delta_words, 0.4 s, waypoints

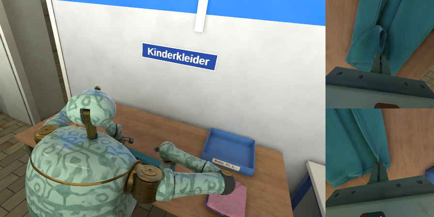R 90 836 736, 12 95 29, 49 -31 82, 3. L -205 828 826, 8 98 16, -28 17 -94, 3. Base. Camera 1665, 3 51 86, 100 -6 0

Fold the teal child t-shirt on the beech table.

R left 1 up 3 near 1 tipnear 6 tipleft 3 open 32 L left 1 near 2 tipnear 3 tipleft 1 open 31 B500499500
